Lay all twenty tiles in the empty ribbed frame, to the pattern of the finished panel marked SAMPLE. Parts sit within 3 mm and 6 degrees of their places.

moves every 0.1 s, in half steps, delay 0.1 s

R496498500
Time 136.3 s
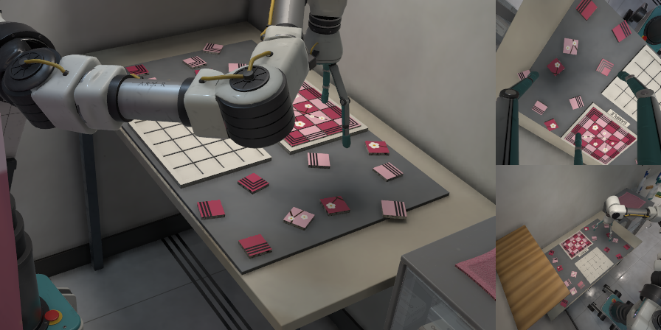C536 R545691554500600500437500578175t500404700i583548700m417548700e509633470

B500501495
B500503482
B501506465
B501509450
B501511439
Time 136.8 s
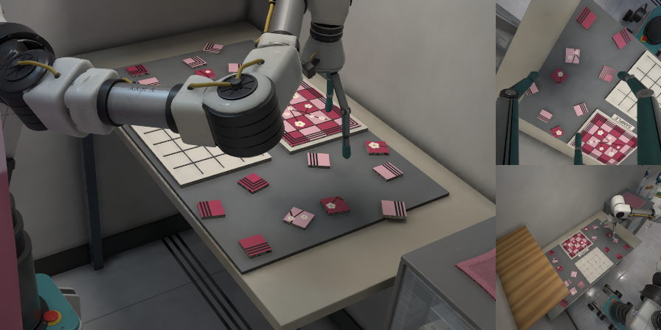C536 R545692543500600500443500582175t500404700i583548700m417548700e505633464

B501512434
B502512435
B501511441
B501509452
R498496500 B500506467
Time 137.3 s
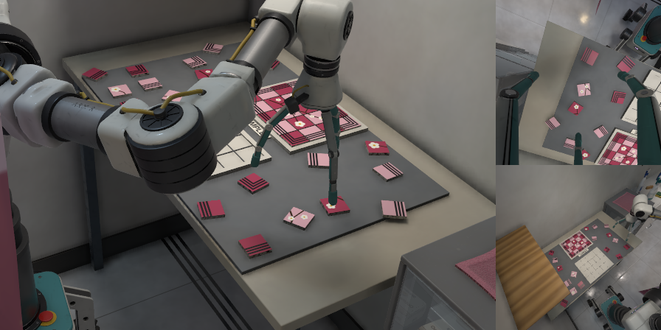C536 R538691510500600500464500593175t500404700i583548700m417548700e481633442

B500502484
hold
hold
hold
hold
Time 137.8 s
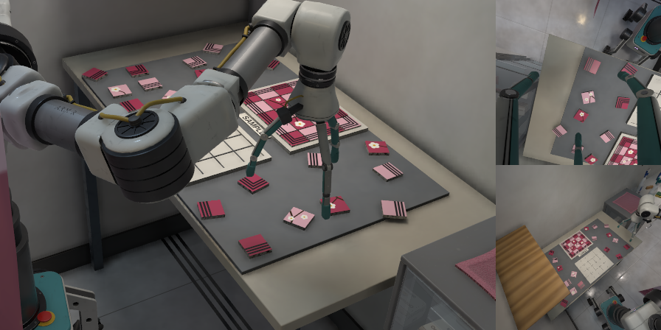C536 R537691503500600500468500595175t500404700i583548700m417548700e474633437

R488512501494498498500t500501500i499499500m501499500
R476530500490496495500t500507500i494497500m506497500
R462554497481494493500t500512500i490494500m510494500
R449568493475492490500t500511500i490495500m510495500
R439582492469488488500t500511500i491495500m509495500
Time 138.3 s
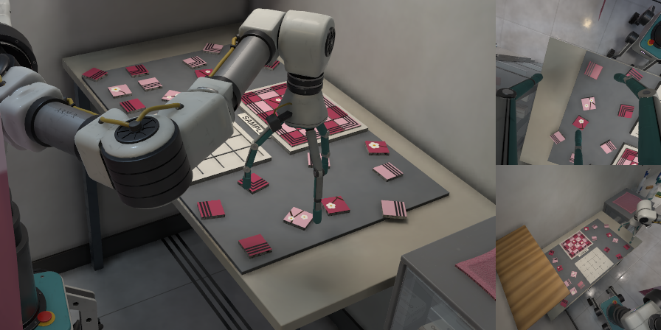C536 R532698502503600492465508593159t500414700i574543700m426543700e474635436

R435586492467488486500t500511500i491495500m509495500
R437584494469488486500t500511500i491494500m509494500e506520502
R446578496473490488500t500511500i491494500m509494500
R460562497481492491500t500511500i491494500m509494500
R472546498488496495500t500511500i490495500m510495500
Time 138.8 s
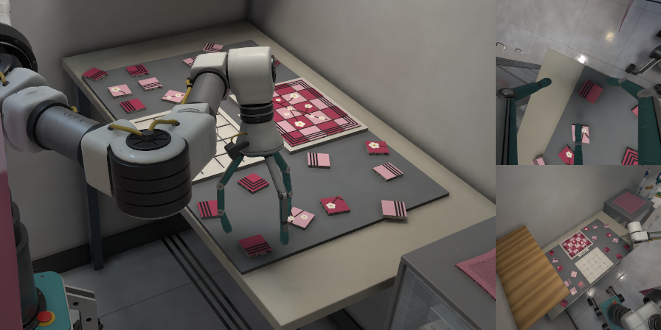C536 R520717499515594470460533585124t500433700i560534700m440534700e475639436

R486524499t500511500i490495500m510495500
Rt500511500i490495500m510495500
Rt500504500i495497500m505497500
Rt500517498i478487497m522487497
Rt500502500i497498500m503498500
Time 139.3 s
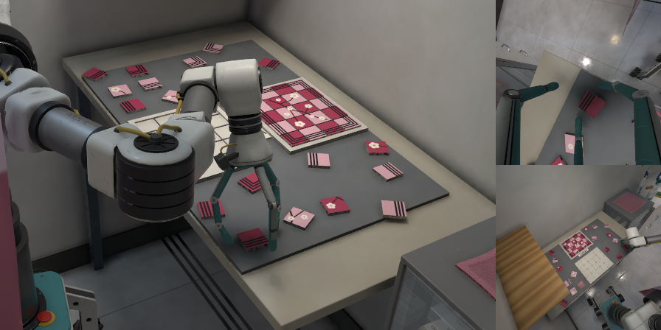C536 R518722498516593467459537583094t500448700i546527700m454527700e476642437

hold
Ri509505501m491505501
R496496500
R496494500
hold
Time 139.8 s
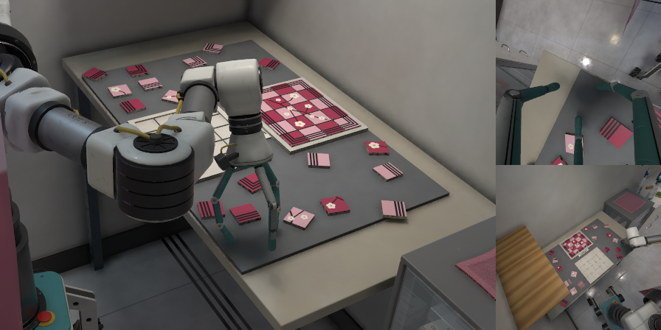C536 R518721498516593467459537584088t500450700i543525700m457525700e476642437

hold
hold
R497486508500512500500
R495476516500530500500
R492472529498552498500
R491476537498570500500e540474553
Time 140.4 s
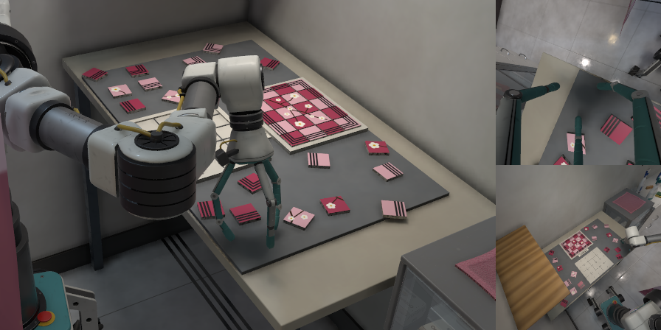C536 R518719499514593466466537586088t500450700i544525700m456525700e478640438

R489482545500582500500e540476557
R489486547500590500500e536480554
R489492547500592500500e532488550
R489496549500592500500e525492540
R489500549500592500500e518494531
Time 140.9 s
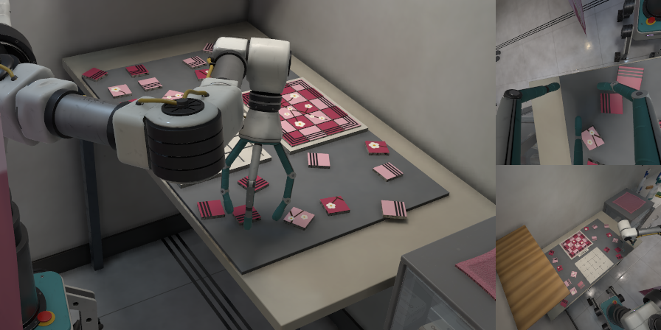C536 R515716507494593463516537591088t500450700i544525700m456525700e486635451

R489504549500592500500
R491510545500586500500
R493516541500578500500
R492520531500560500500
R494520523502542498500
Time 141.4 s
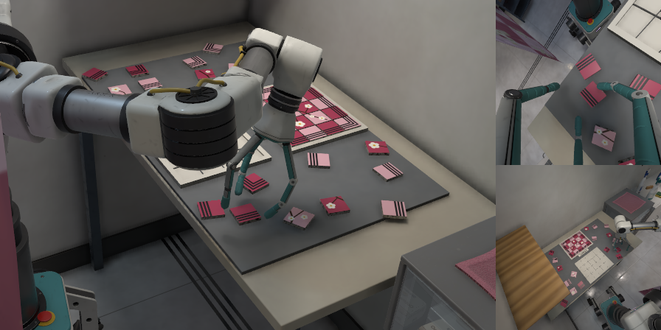C536 R512718519471593476571538559088t500450700i544525700m456525700e490635456

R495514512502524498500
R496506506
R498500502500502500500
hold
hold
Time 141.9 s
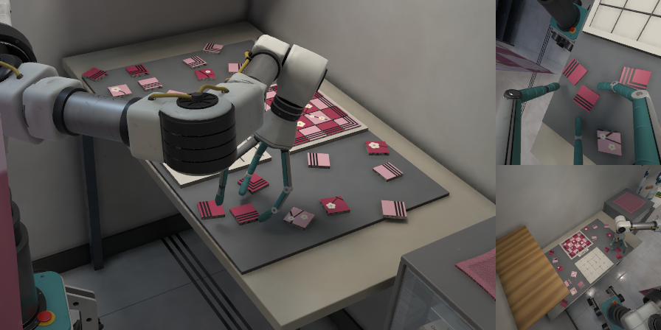C536 R511721523466593484584537539088t500450700i544525700m456525700e490637456

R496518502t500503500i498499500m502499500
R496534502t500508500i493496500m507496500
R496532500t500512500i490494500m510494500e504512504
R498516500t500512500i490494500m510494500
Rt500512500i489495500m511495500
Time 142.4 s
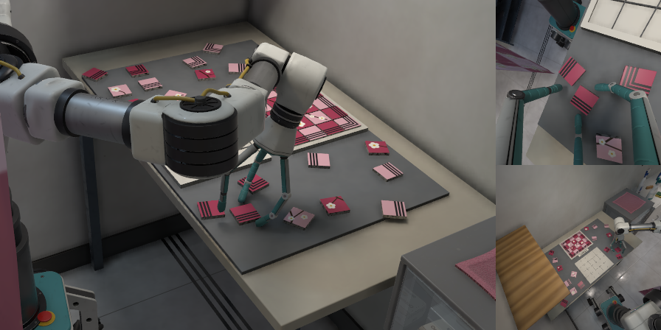C536 R511726523466593484584537539074t500458700i539521699m462521699e490638456

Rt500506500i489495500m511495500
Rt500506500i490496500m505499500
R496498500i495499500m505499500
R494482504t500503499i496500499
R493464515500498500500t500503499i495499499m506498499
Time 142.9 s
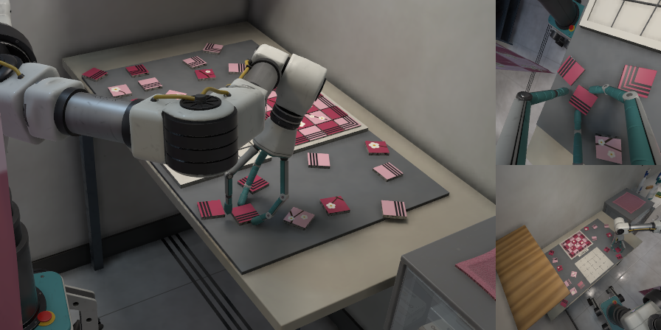C536 R511726523467593484584537539050t500471700i528515700m470516699e490638457

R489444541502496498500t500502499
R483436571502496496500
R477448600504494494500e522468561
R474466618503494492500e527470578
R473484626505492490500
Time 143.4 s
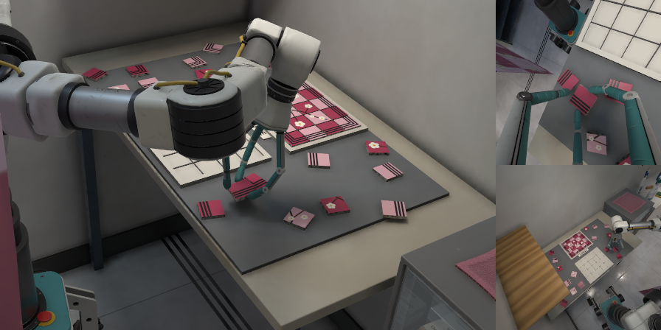C536 R509716534469594484584535542048t500474699i528515700m471515699e493633463

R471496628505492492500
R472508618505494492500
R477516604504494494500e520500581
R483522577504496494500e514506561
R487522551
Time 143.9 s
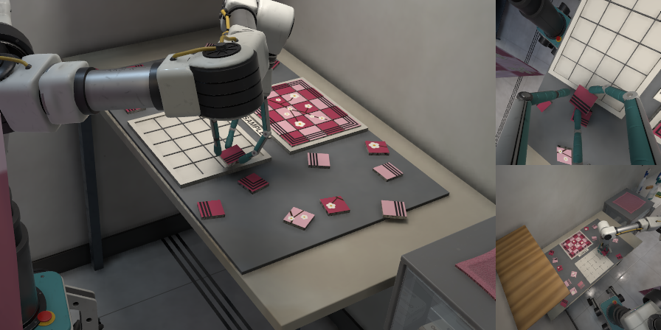C536 R504716559475596485584529547048t500474699i528515700m471515699e499630484

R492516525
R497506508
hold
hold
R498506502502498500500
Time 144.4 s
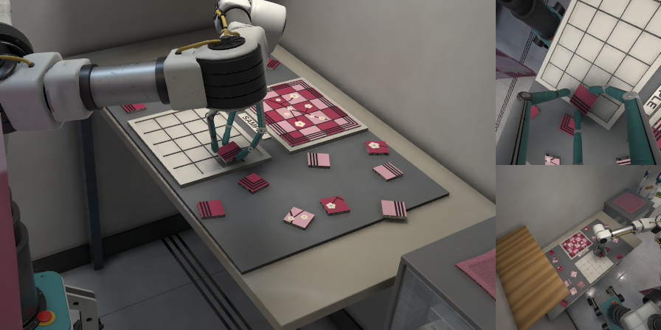C536 R502720568478596486583526549048t500474699i528515700m471515699e500631489

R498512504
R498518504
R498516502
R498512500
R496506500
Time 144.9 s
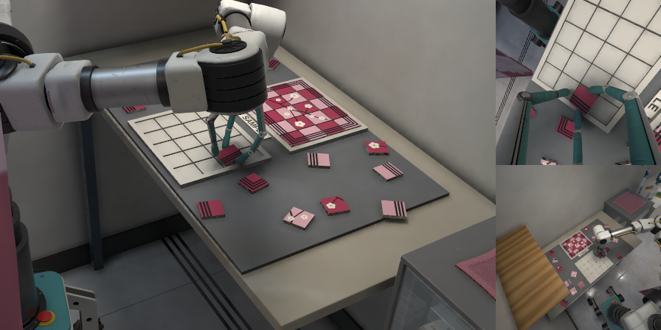C536 R502723568477597487583526550048t500474699i528515700m471515699e501633489

hold
hold
R498498500
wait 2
R496498500t500498500i496500499m504500499
Rt500489501i504504500m496504500
R496496500t500479501i512509500m488509500
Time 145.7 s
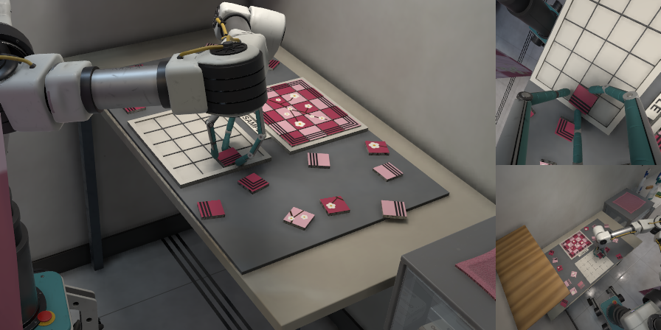C536 R502724568478597487583526550048t500474699i528515700m471515699e501634489

R498490498t500480500i514509500m486510500
R503478492500496500500t500488500m487509500
R513464481498494502500
R531460456494486506500i502501500m498501500
R547466433493480511500m501499500e494494476
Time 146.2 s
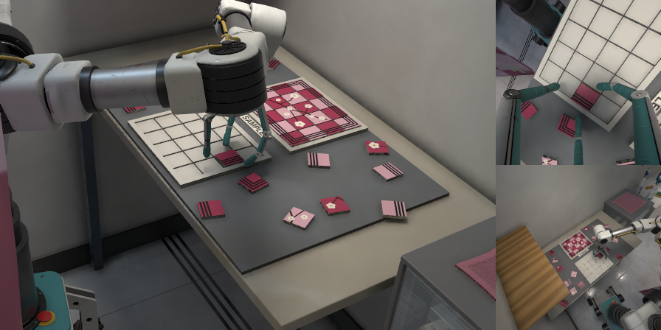C536 R503722567478597487582526551087t500450699i543525699m456526699e500633488

R557488422491478513500
R553508424491478511500
R538526443491484509500
R524530464492490505500
R509520485
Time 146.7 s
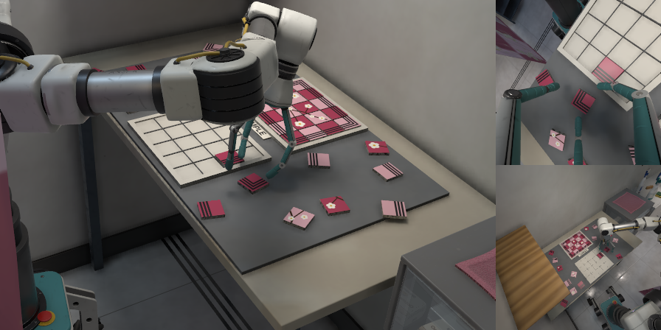C536 R514719550472593477571536561089t500450700i544525700m456526699e500634483

R502508496
R498500500500498500500
hold
hold
R496516502t500503500i498499500m503498500
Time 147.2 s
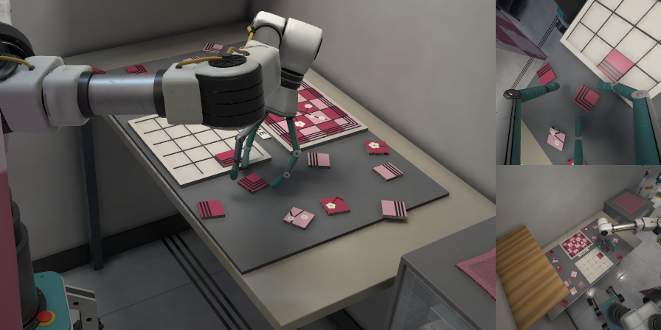C536 R516722548472593475569538562089t500450700i544525700m456526699e500636483

R496530502500500498500t500508500i493496500m507496500
R496528502t500512500i490494500m510494500
R498512502t500512500i490494500m510494500
Rt500512500i489495500m510495500
Rt500505500i489495500m510495500
